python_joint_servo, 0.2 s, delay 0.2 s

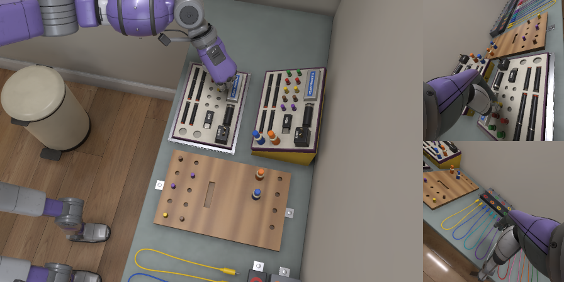R joints 24 33 -12 144 21 -103 33, 362 -192 130, -10 0 -99, 99 0 -10, 96, tips 15 -12 123, 21 106 124, 4 106 125, -13 107 122. L joints 53 48 -21 65 81 -62 -67, 546 394 34, 11 9 -99, -63 78 0, 0, tips 15 -36 125, 16 -56 126, 6 -44 65, -10 -42 58. Torso joints 449. Base. Camera 572 -119 914, -4 37 -93, 100 7 -2
right.servo_j([0.422, 0.570, -0.205, 2.512, 0.365, -1.806, 0.582])
right.gripper.move(0.096)
right.move_thumb(0.015, -0.012, 0.123)
right.move_index(0.021, 0.106, 0.124)
right.move_middle(0.004, 0.106, 0.125)
right.move_ring(-0.013, 0.107, 0.122)
left.servo_j([0.922, 0.838, -0.369, 1.137, 1.414, -1.087, -1.172])
left.gripper.move(0.000)
left.move_thumb(0.015, -0.036, 0.125)
left.move_index(0.016, -0.056, 0.126)
left.move_middle(0.006, -0.044, 0.065)
left.move_ring(-0.010, -0.042, 0.058)
torso.move(0.449)
base.move(0.000, 0.000, 0.000)

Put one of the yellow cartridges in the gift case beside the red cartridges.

right.servo_j([0.423, 0.569, -0.206, 2.512, 0.364, -1.807, 0.582])
left.servo_j([0.890, 0.829, -0.322, 1.108, 1.473, -1.060, -1.220])
left.move_thumb(0.016, -0.043, 0.123)
left.move_index(0.017, -0.049, 0.124)
left.move_middle(0.006, -0.044, 0.066)
left.move_ring(-0.010, -0.041, 0.060)
